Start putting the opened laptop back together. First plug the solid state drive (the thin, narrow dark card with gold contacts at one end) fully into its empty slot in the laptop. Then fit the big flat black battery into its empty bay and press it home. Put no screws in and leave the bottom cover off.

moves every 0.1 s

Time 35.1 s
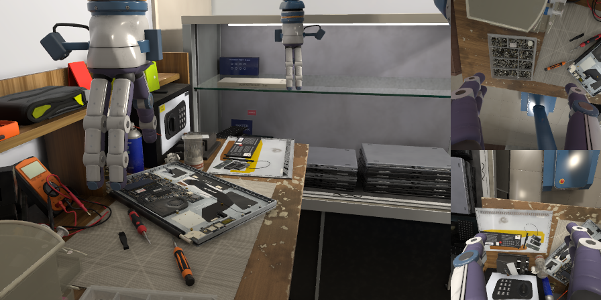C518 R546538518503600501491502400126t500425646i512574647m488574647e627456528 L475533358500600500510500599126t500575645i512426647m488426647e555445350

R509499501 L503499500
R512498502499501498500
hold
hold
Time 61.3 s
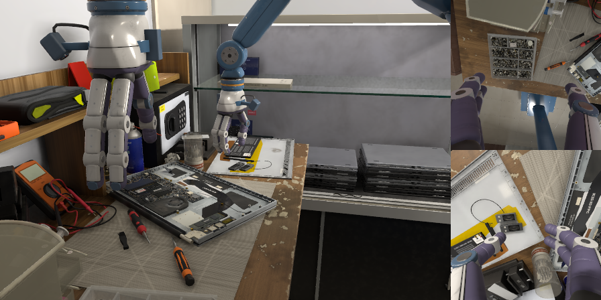C518 R506577503500600500436500423062t500459645i512538647m488538647e567460490 L475533358500600500510500599126t500575645i512426647m488426647e555445350

R514499545501529500500
R514499544501528499500
R513500545501529499500
R512501544502529500500
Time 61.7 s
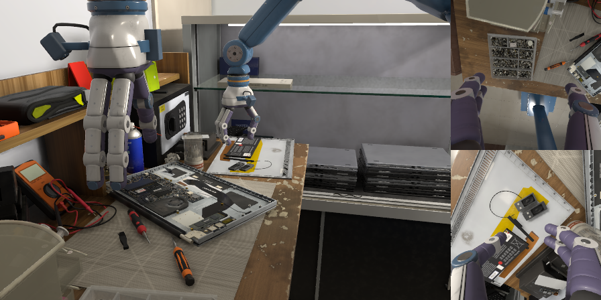C518 R511578522500600499410500456062t500459645i512539647m488538647e572464502 L475533358500600500510500599126t500575645i512426647m488426647e555445350

R512501544502529500500
R512501544501528499500
R512500543501528499500
R512502541501527500500
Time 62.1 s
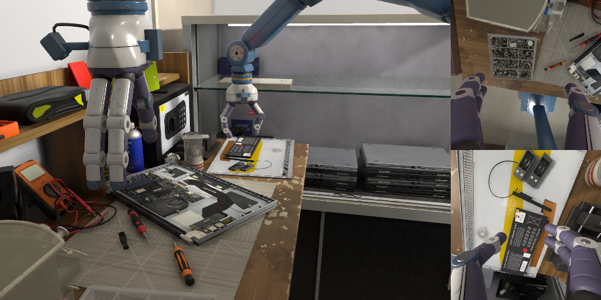C518 R514579540501600500400501495062t500459645i512539647m488538647e576471509 L475533358500600500510500599126t500575645i512426647m488426647e555445350

R511504535501523500500
R511507530501518500500
R509511524501512500500
R509512517501507500500
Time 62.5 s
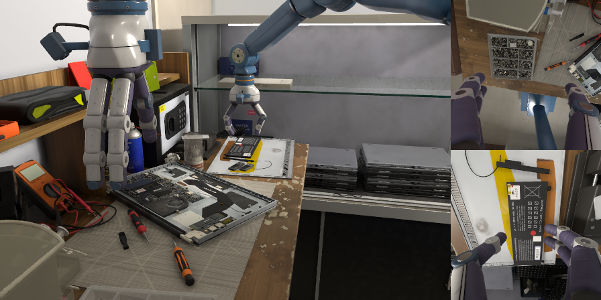C518 R517583553501600499402501522062t500459645i512539647m488538647e576481512 L475533358500600500510500599126t500575645i512426647m488426647e555445350

R508507508501504500500
hold
hold
R506496499
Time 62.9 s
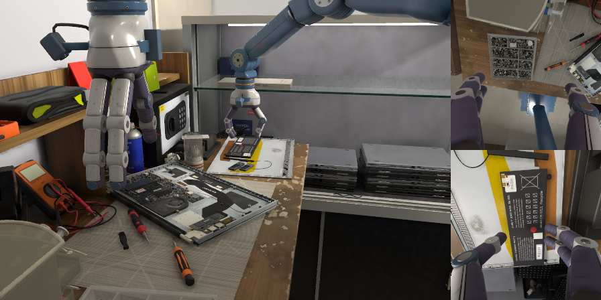C518 R517586555501600500403501525062t500459645i512539647m488538647e575484512 L474533358500600500510500599126t500575645i512426647m488426647e555445350

hold
R506499499
R505506499501500500500
R504512499
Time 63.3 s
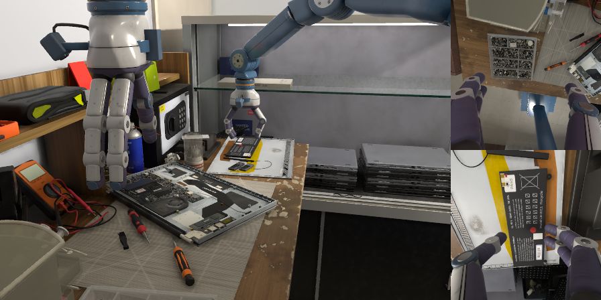C518 R517587555501600500403501524062t500459645i512539647m488538647e575485512 L475533358500600500510500599126t500575645i512426647m488426647e555445350

R504512499
R505509498
R506506498
R507504498
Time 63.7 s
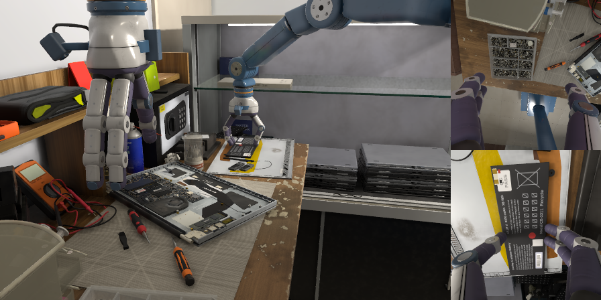C518 R516592556501600500403501524062t500459645i512539647m488538647e573491510 L474533358500600500510500599126t500575645i512426647m488426647e555445350

hold
R508498497500500500500
hold
Rt500501501
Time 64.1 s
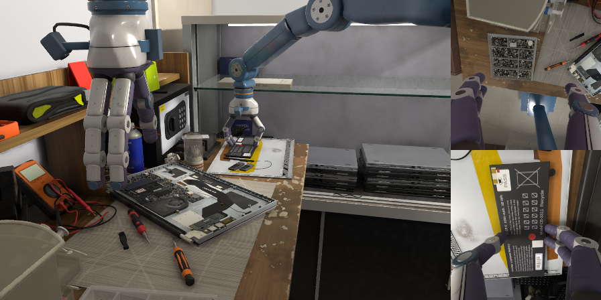C518 R516593555500600500403500524062t500459645i512539647m488538647e573492510 L475533358500600500510500599126t500575645i512426647m488426647e555445350

Rt500505500i500495500m500495500
hold
Rt500505500
Rt500501500i500495500m500495500
hold
Ri500495500m500495500
Rt500501500i500495500m500495500
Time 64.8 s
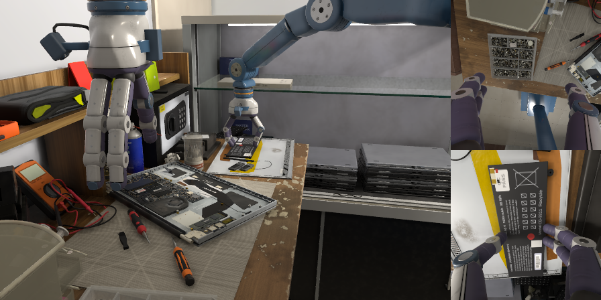C518 R516593555500600500403500524059t500460646i512536647m488536647e573492510 L475533358500600500510500599126t500575645i512426647m488426647e555445350

Rt500501500i500495500m500495500
Rt500501500i500495500m500495500
Rt500501500i500494500m500495500
Rt500501500m500494500
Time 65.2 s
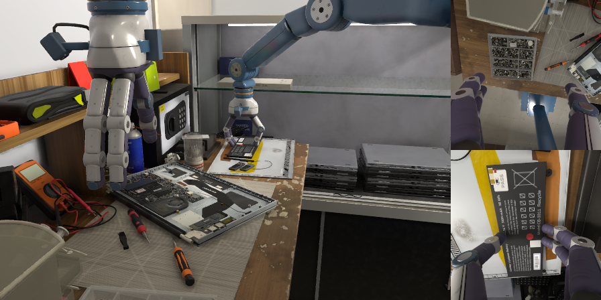C518 R516593555500600500403500524059t500458646i512534647m488534647e573492510 L475533358500600500510500599126t500575645i512426647m488426647e555445350

Rt500501500i500494500
Rt500501500m500494500
Rt500501500i500494500
Rt500501500i500494499m500494499
